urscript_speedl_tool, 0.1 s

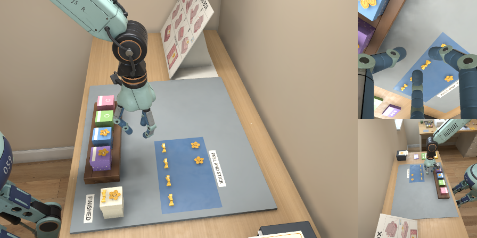R -101 564 606, 0 100 0, 97 0 23, 37, tips 0 -27 147, 23 13 147, -23 13 146. Base. Camera 673, 1 66 75, 100 -1 0

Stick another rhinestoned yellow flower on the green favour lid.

speedl(in_tool([-0.122, 0.257, 0.088, -0.01, -0.02, -0.35]), a=5)
rq_move(189)
set_thumb([0.000, 0.000, 0.000])
set_index([0.000, 0.000, 0.000])
set_middle([0.000, 0.000, 0.000])
set_base([0.000, 0.000, 0.00])
